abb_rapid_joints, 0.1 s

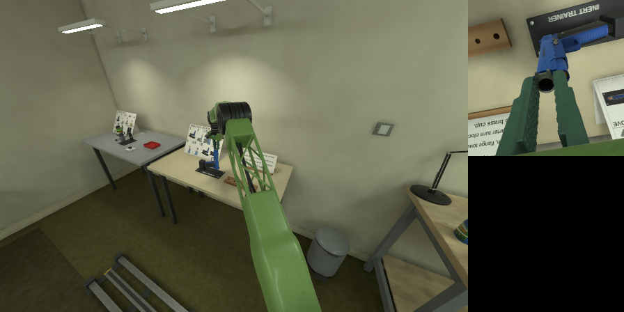R joints -3 52 58 0 71 -136, 1073 49 231, -1 0 -100, 66 76 0, 17. Torso joints 633. Base. Head -14 29. Camera 28 173 761, 85 -21 -49, -24 -97 0
MoveAbsJ [-2.7,51.5,58.4,0.3,70.8,-136.5], vmax, fine, tool0;
g_MoveTo 17.4;
Set_torso [633.1];
Set_base [0.0,0.0,0.0];
Set_head [-13.9,29.3];

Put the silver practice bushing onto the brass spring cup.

MoveAbsJ [-2.7,51.7,58.7,0.3,70.4,-136.5], vmax, fine, tool0;
g_MoveTo 0.3;
